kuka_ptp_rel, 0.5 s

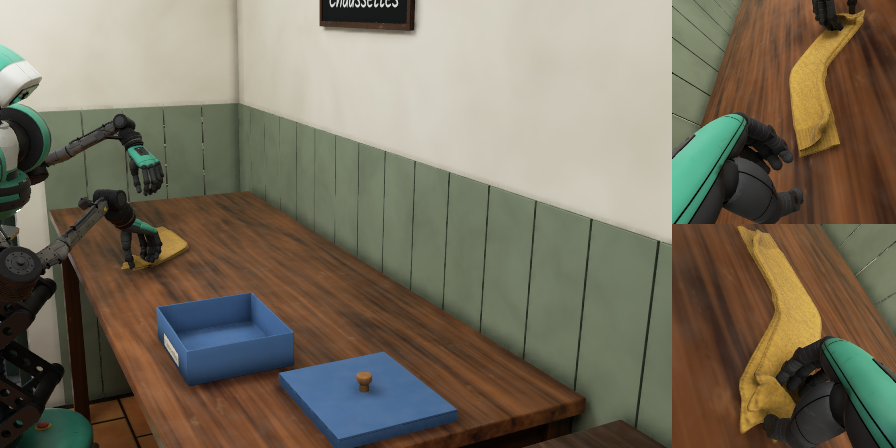R joints 43 34 -51 123 47 -73 4, 410 5 17, 1 1 -100, 50 87 1, 35, tips 15 23 125, 21 73 125, 4 73 125, -13 71 122, -28 71 109. L joints -17 56 47 119 94 -88 -38, 372 402 120, 0 1 -100, -68 73 1, 28, tips 15 -25 124, 21 -68 125, 4 -68 125, -12 -69 121, -28 -71 109. Torso joints 201. Base. Camera 752 -1989 661, 9 96 -27, 100 -9 1

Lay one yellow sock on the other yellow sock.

R: GRIP(16.7)
R: SET_thumb({thumb_x 0.1, thumb_y 8.2, thumb_z -0.4})
R: SET_index({index_x -0.1, index_y -7.3, index_z 0.1})
R: SET_middle({middle_x 0.0, middle_y -6.4, middle_z -0.2})
R: SET_ring({ring_x 0.0, ring_y -7.8, ring_z 0.0})
R: SET_little({little_x -0.2, little_y -7.6, little_z 0.0})
